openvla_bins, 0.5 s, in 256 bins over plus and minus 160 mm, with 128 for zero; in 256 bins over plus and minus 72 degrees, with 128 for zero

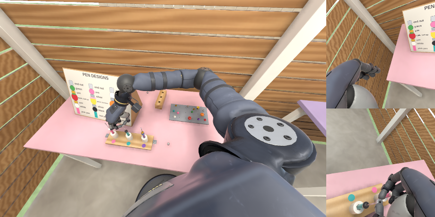R -196 83 527, 8 58 81, -82 50 -28, 2, tips 18 33 107, 19 57 109, 7 44 67, -10 41 59, -21 41 54. L -514 72 177, 0 62 79, 56 65 -51, 96, tips 15 12 123, 21 -106 124, 4 -106 125, -13 -107 122, -28 -104 102. Base. Head -34 52. Camera 625, 0 -62 -79

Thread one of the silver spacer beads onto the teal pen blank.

128 149 155 128 128 128 1 128 128 128 128 128 128 128 128 128 128 128 128 128 128 128 128 128 128 128 128 128 255 128 128 128 128 128 128 128 128 128 128 128 128 128 128 128 128 128 128 128 128
